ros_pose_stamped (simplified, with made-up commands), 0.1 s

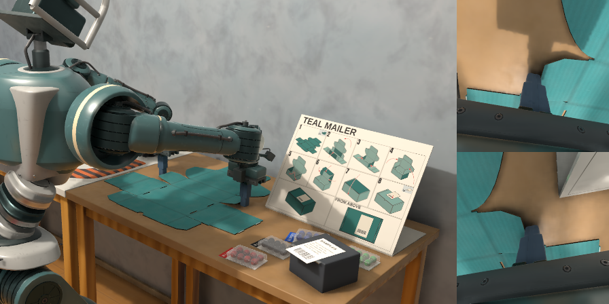R 572 -175 17, 0 2 -100, -1 -100 -2, 0. L 573 180 16, 1 -2 -100, -1 -100 2, 0. Base. Camera -687 -1159 684, 73 61 -31, 65 -76 4
right_pose: {position: {x: 0.5722, y: -0.1753, z: 0.0167}, orientation: {x: -1.000, y: 0.003, z: 0.001, w: 0.010}}
right_gripper: {position: 0.0000}
left_pose: {position: {x: 0.5730, y: 0.1804, z: 0.0162}, orientation: {x: 1.000, y: -0.003, z: 0.004, w: 0.008}}
left_gripper: {position: 0.0000}
base: {forward: 0.0000, left: 0.0000, turn_left: 0.000}

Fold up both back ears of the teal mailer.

right_pose: {position: {x: 0.5722, y: -0.1670, z: 0.0304}, orientation: {x: -0.996, y: 0.003, z: 0.000, w: 0.088}}
left_pose: {position: {x: 0.5728, y: 0.1716, z: 0.0302}, orientation: {x: 0.996, y: -0.002, z: 0.002, w: 0.086}}
base: {forward: 0.0001, left: 0.0000, turn_left: 0.000}
